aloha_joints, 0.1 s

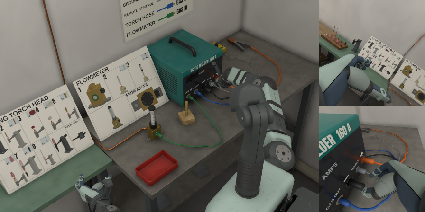R joints 121 52 17 58 31 -2 47, 596 -644 113, 73 8 -67, -18 -94 -30, 19, tips 13 18 104, 12 61 106, 6 37 62, -8 34 56. L joints 148 84 46 139 30 26 22, 491 201 296, 51 -83 -23, -83 -54 12, 81, tips 13 10 103, 18 -89 104, 3 -89 105, -11 -90 102. Torso joints 723. Base. Camera -272 686 1322, 52 -56 -65, -76 -65 -6
[2.590, 1.458, 0.797, 2.421, 0.515, 0.446, 0.376, 1.00, 0.013, 0.010, 0.103, 0.018, -0.089, 0.104, 0.003, -0.089, 0.105, -0.011, -0.090, 0.102, 2.114, 0.914, 0.301, 1.004, 0.543, -0.043, 0.829, 0.23, 0.013, 0.018, 0.104, 0.012, 0.061, 0.106, 0.006, 0.037, 0.062, -0.008, 0.034, 0.056, 0.723, 0.000, 0.000, 0.000]

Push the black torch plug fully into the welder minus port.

[2.588, 1.456, 0.797, 2.420, 0.513, 0.446, 0.376, 1.00, 0.013, 0.010, 0.103, 0.018, -0.089, 0.104, 0.003, -0.089, 0.105, -0.011, -0.090, 0.102, 2.024, 0.904, 0.324, 0.977, 0.498, -0.028, 0.860, 0.24, 0.013, 0.017, 0.104, 0.012, 0.061, 0.106, 0.006, 0.036, 0.061, -0.008, 0.034, 0.056, 0.723, 0.000, 0.000, 0.000]
